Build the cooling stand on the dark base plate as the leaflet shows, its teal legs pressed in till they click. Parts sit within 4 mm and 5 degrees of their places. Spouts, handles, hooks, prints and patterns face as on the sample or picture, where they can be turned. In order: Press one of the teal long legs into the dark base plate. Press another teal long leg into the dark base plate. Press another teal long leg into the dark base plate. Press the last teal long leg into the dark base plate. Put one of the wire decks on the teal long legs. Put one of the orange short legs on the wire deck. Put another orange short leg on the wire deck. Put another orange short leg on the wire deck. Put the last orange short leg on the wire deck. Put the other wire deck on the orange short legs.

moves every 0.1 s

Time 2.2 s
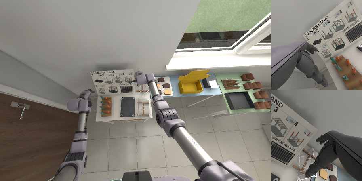C569 R505708356501600500494500600096t515488623i526605624m505606625r484606622l460602603e540632262 L404708310500600500506500400096t515512623i526395624m505394625r484394622l460398603e425650208 E497569

hold
Lm500502500
Lm500519499r501511501l500502501
Lm500544485r504542494l505524507
Lm500555462r505563467l511553495
Li500501500m500540456r503550447l512560467
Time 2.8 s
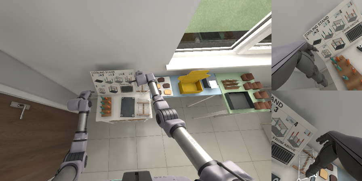C569 R505708356501600500494500600096t515488623i526605624m505606625r484606622l460602603e540632262 L404708310500600500506500400075t515512623i526395624m505448599r489451602l469440606e425650208 E497569

Lr501521458l507538454
Lr500503480l501510466
Li500499500m500501494r500501493l499498485
Li500501501m500500495r500500495l500499494
R510501500501501499500 L497499498500503500500t500497501i499508501
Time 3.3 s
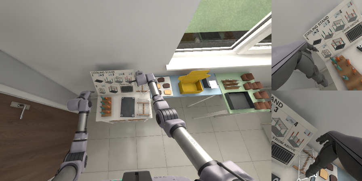C569 R505708356501600500494500600096t515488623i526605624m505606625r484606622l460602603e540632262 L404708310500600500506500400071t515512623i526396625m505457575r489460567l473462561e425650208 E497569

R525502501504503498500 L492497495500507500500t500493501i499512501
R536502499506504497500 L486495491500511500500t500490501i499512500l500500499
R542501497507505496500 L482493488500515500500t500489501i499510500
R543498495507505496500 L479493486500518500500t500490500i499510500
R544494492508504495500 L478492486500519500500t500490500i499511500
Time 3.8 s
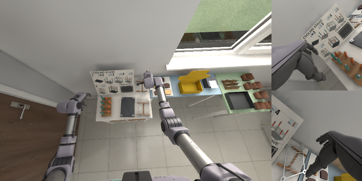C569 R526708355507599512502488599096t515488623i526605624m505606625r484606622l460602603e548640252 L396705304500600500480500402046t515497625i524415626m505456574r489460567l473463560e412646204 E497569

R540491487509504495500 L479492486500519500500t500489500i499511500
R537488483510503495500 L479492486500518499500t500489500i499511500
R532483479510502495500 L478492486500518499500t500490500i499511500
R527478476510502495500 L479492486499518500500t500491500i499511500
R522473472511501496500 L479492486499518500500t500492500i500505500
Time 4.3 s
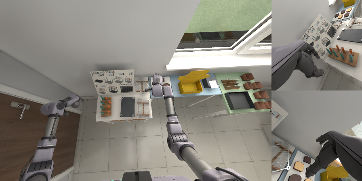C569 R544698345517594529505470595096t515488623i526605624m505606625r484606622l460602603e557650231 L384701297499600500448500414022t515482625i522433626m505457574r489460567l473463560e394636202 E497569

R516470470511501497500 L479493486500518499500t500491500i500505500
R512467467510500497500 L479492487500518499500t500490500i500504500
R508464465510500497500 L480492487500518500500t500496499i499507499r500500499
R505461464510500498500 L483494489500515500500t501482495i498520493m500500498r500500497l500500498
R503459463510500499500 L486495491500512500500t500498500i500499500m500500501r500500499l500499500
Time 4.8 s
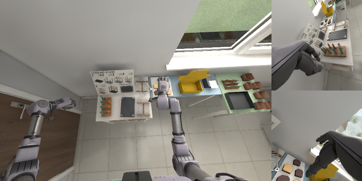C569 R549678327520586547503452588096t515488623i526605624m505606625r484606622l460602603e562653207 L374697290500600500425500434000t516466622i521448622m505456573r489460565l473462559e384627204 E497569

R501458464510499499500 L492497495500507500500t500497500i500501500m500500501l500500501
R500458465509499500500 L497499498t499505502i501490503m500500501r500500502l500500501
R500460466508500500500 Lr500500501
R500461469508500500500
R499464472507500500500 L500500500
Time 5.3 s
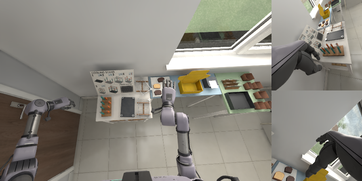C569 R549656310520577560502438579096t515488623i526605624m505606625r484606622l460602603e564651186 L373696289500600500422500437007t515469624i522438625m505456574r489460566l473462560e383625205 E497569

R500468475506500500500
R500478483504500500500
R500490492
L500500500500501500500
L500500500
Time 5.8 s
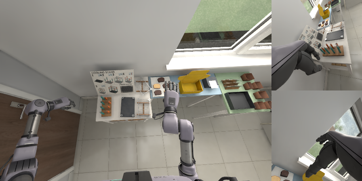C569 R549648304520574564502435576096t515488623i526605624m505606625r484606622l460602603e564648178 L373696289500600500422500438007t515470624i522438625m505456574r489460566l473462560e383625205 E497569

hold
hold
B499496500
B498485500
B495470500
B493456500
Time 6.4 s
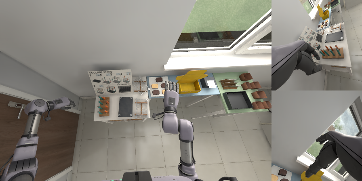C569 R549647304521574563503435576096t515488623i526605624m505606625r484606622l460602603e560647178 L373695291500600500421500439007t515470624i522438625m505457574r489460566l473462560e380624208 E497569

B492447500
B491442500
B491442500
B492447500
B493457500
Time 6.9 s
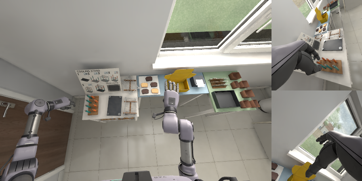C569 R555646309520574564502435576096t515488623i526605624m505606625r484606622l460602603e567646184 L379694294500600500422500438007t515470624i522438625m505457574r489460566l473462560e386623211 E497569

B495470500
B498485500
hold
hold
hold
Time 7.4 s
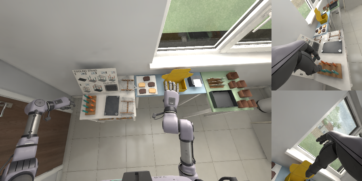C568 R550647307521575563503435576096t515488623i526605624m505606625r484606622l460602603e564647181 L374695294500600500421500439007t515470624i522438625m505457574r489460566l473462560e384624210 E497569

hold
hold
hold
R500502500 L500502500
R500507500e500507500 L500507500e500507500
R500514500e500515500 L500514500e499515499
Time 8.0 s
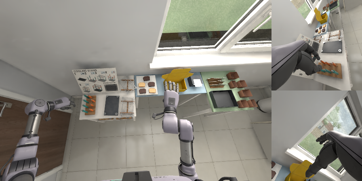C568 R550649307521575563503435576096t515488623i526605624m505606625r484606622l460602603e564647181 L374697294500600500421500439007t515470624i522438625m505457574r489460566l473462560e384625211 E497569

R500521500e500521500 L500521500e500521500
R500525500e500521499 L500525500e502523501
R500526500e500521498 L500526500e503524502
R500522500e500520499 L500523500e501522501
R500521500e500521500 L500521500e500521500
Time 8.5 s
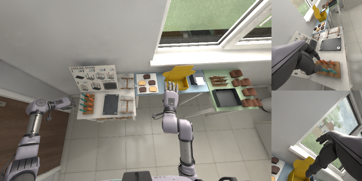C569 R548652306520574564502435576096t515488623i526605624m505606625r484606622l460602603e562649180 L371700291500600500422500438007t515470624i522438625m505457574r489460566l473462560e383627209 E497569

R500520500e500521500 L500520500e499521499
R500520500e500521500 L500520499e499520499
R500520500e500521500 L499520500e500520500
R500520500e500521500 L500520500e500520500
R500521500e500521500 L500521500e500521500
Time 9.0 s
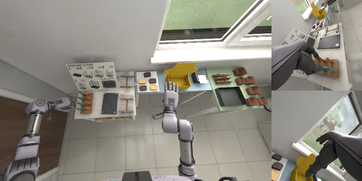C569 R553648302521574564503435576096t515488623i526605624m505606625r484606622l460602603e567645176 L377696288500600500421500439007t515470624i522438625m505457574r489460566l473462560e387623206 E497569

R500521500e500521500 L500521500e500521500
R500520500e500521500 L500520500e500521500
R500520500e500521500 L500520500e500520500
R500517500e501521501 L500518500e498519498
R500511500e501519502 L500511500e496515497
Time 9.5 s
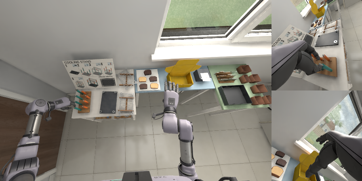C569 R549651302521574563503435576096t515488623i526605624m505606625r484606622l460602603e562649176 L372699289500600500421500439007t515470624i522438625m505457574r489460566l473462560e382627206 E497569

R500505500 L500505500
hold
hold
hold
hold
L499495500
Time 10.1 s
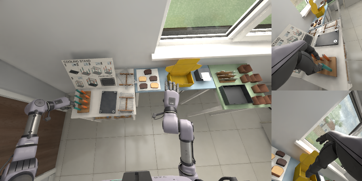C569 R549648305521574563503435576096t515488623i526605624m505606625r484606622l460602603e562648179 L372696292500600500421500439007t515470624i522438625m505457574r489460566l473462560e382625209 E497569

L499490500
L499488500
L499490500
L499494500
hold
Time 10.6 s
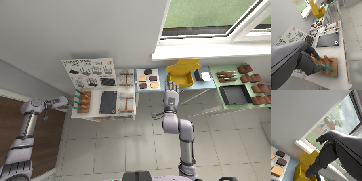C569 R549648305521574563503435576096t515488623i526605624m505606625r484606622l460602603e562648179 L372691292500600500421500439007t515470624i522438625m505457574r489460566l473462560e379622207 E497569

hold
hold
L499511501
L499521501
L501525501
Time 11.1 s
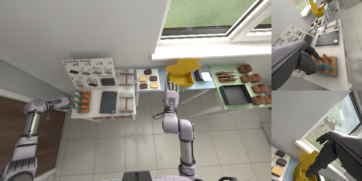C569 R549648305521574563503435576096t515488623i526605624m505606625r484606622l460602603e562648179 L371697292500600500421500439007t515470624i522438625m505456574r489460566l473462560e381625209 E497569

L500520500
L499513500
hold
hold
hold
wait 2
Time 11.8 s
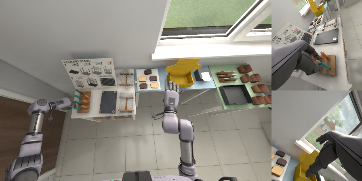C569 R549648305521574563503435576096t515488623i526605624m505606625r484606622l460602603e562648179 L371701292500600500421500439007t515470624i522438625m505456574r489460566l473462560e384628212 E497569

L499500500
hold
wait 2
Lt500496500i500502500
L501501500t500495500i499504500
Lt500495500
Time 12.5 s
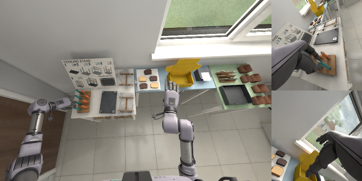C569 R549648305521574563503435576096t515488623i526605624m505606625r484606622l460602603e562648179 L371701292500600500421500439002t515466624i522440625m505456574r489460566l473462560e384628212 E497569

Lt500496500i499504500
Lt500496500i499504500
Lt500496500i499505500
Lt501497499i500503499
L500501500t501492497i499507497m500500498r500500498l500500498
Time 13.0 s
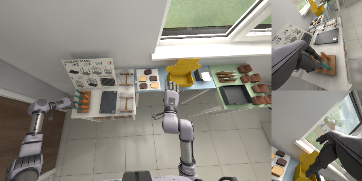C569 R549648305521574563503435576096t515488623i526605624m505606625r484606622l460602603e562648179 L371701292500600500421500439000t515463625i521444626m505456574r489460566l473462560e384628212 E497569

Lt501490496i499509496m500500497r500500497
L500498500t501489496i499511496m500500497r500500497l500500497
L500487500t502488496i499511495m500500497r500500497
L499474500i499512495m500500497r500500497l500500498
L499460501t504488496m500500497r500500497l500500498
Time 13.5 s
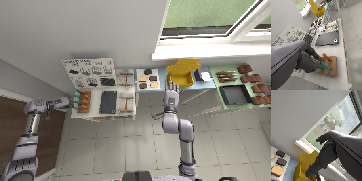C569 R549648305521575563503435576096t515488623i526605624m505606625r484606622l460602603e562648179 L371694293500600500421500439000t513461624i521445625m505456569r489460561l473462556e382625209 E497569

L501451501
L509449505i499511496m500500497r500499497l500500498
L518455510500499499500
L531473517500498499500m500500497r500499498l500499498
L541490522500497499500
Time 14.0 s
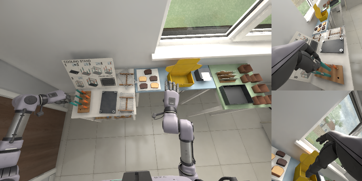C569 R548648305521574563503435576096t515488623i526605624m505606625r484606622l460602603e562648179 L381673298500600500422500437000t513461624i521445625m505456565r488459557l473462553e373614205 E497569

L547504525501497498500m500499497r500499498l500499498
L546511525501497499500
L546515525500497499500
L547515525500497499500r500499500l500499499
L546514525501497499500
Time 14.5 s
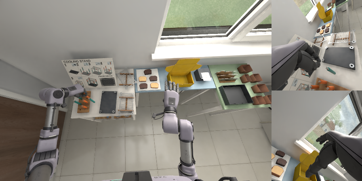C569 R549648305521574563503435576096t515488623i526605624m505606625r484606622l460602603e562648179 L406679311503600501426502433000t515458623i521449624m505455563r488457556l472461551e395636216 E497569

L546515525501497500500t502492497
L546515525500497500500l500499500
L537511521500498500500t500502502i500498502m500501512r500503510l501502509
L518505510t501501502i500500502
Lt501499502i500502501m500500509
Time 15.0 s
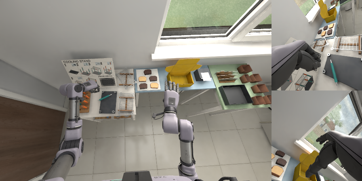C569 R549648305521574563503435576096t515488623i526605624m505606625r484606622l460602603e562648179 L423685321503600501428503430000t515459624i521447626m505457573r489460565l473462559e418645227 E497569

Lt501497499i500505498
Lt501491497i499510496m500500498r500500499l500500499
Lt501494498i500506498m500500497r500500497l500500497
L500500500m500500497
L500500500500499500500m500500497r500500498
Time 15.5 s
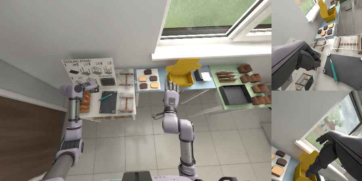C569 R549648305521574563503435576096t515488623i526605624m505606625r484606622l460602603e562648179 L423685320503600501428503430000t514458624i521449626m505456571r489460563l473462557e418645227 E497569

L498502498500495500500t501499499i500501499m500500499
L496505495500491500500t501507500i501493500m500500502r500500502l500500502
L495508493500486500500t501511500i501488500m500500504r500500503l500500503
L494509492499483500500r500500503
L493510491499481500500
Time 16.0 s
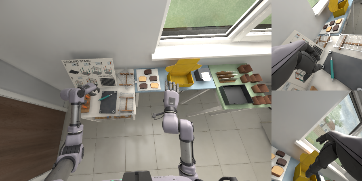C569 R549648305521575563503435576096t515488623i526605624m505606625r484606622l460602603e562648179 L420688318503600501446502416006t515468624i522438626m505456574r489460566l473462559e419647220 E497569

L492510491500481501500
L493510491500481501500
L493510492500481500500
L492510492500481500500
L492510491500481501500
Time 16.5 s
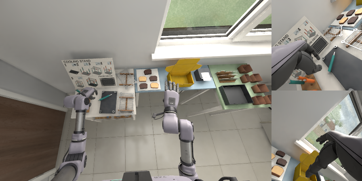C569 R548648305521575563503435576096t515488623i526605624m505606625r484606622l460602603e562648179 L416693313502600501479502402007t515469624i522437626m505456574r489460566l473462560e423650211 E497569

L493510491500481501500
L494511491499481500500
L493512491499481500500
L492513492500481501500
L492514492500481501500
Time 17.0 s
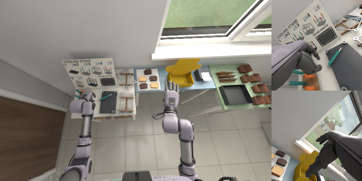C569 R549648305521574563503435576096t515488623i526605624m505606625r484606622l460602603e562648179 L412699308501600501514501401007t515469624i522437626m505456574r489460566l473462560e430652205 E497569

L493515491499481501500
L493516491499481501500
L493519492500481501500
L493525492500481500500
L494529492500482500500
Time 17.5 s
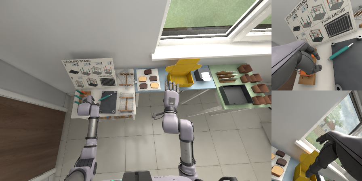C569 R549648305521574563503435576096t515488623i526605624m505606625r484606622l460602603e562648179 L408710304501600500548500412007t515469624i522437626m505456574r489460566l473462560e436653203 E497569

L495529494500487501500
L498526496500493501500
L499515499500497500500
L499505500
hold
